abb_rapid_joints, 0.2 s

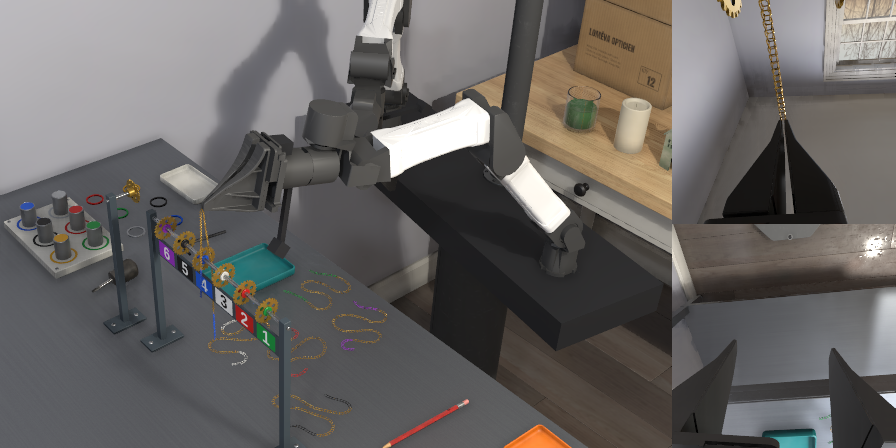R joints 51 27 76 75 91 51, 270 7 953, 4 1 -100, 0 100 1, 75. L joints 2 40 56 -18 96 -1, 747 296 1201, 98 8 20, -8 100 0, 2. Camera 1196 1385 1982, -42 -71 -57, -87 50 3
T_ROB_R: MoveAbsJ [51.0,26.9,76.1,75.3,91.3,51.0], vmax, fine, tool0;
T_ROB_R: g_MoveTo 75.0;
T_ROB_L: MoveAbsJ [2.0,40.0,56.3,-17.9,96.3,-1.4], vmax, fine, tool0;
T_ROB_L: g_MoveTo 1.8;

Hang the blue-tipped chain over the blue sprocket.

T_ROB_L: MoveAbsJ [2.5,36.1,62.4,-14.8,96.9,-0.8], vmax, fine, tool0;
